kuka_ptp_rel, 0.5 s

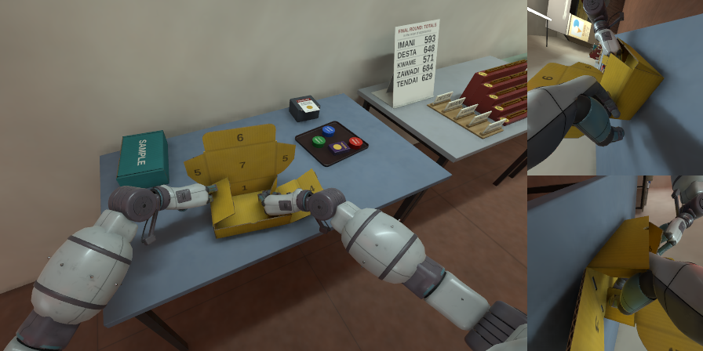R joints 25 36 -33 99 63 -30 -98, 688 -140 26, 83 5 -55, -7 100 -2, 0, tips 21 46 153, 25 68 154, 7 62 152. L joints 27 30 -27 104 54 -50 -70, 680 108 79, 62 -4 -79, -9 99 -12, 28, tips 22 -31 153, 29 -72 152, 5 -86 153. Torso joints 548. Base. Head -10 47. Camera 130 -12 747, 67 -12 -73, -17 -98 0

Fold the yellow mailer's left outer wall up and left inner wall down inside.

R: PTP_REL {A1 -0.61, A2 -0.14, A3 -0.29, A4 -0.49, A5 0.23, A6 0.39, A7 -0.48}
L: PTP_REL {A1 -0.07, A2 0.04, A3 0.47, A4 -1.58, A5 4.21, A6 -0.98, A7 -2.22}
L: GRIP(47.1)
L: SET_index({index_x 2.1, index_y -14.9, index_z -0.1})
L: SET_middle({middle_x 0.3, middle_y -1.1, middle_z 0.7})
SET_torso({t1 3.3})
SET_base({forward -0.1, left 0.1, turn_left 0.01})
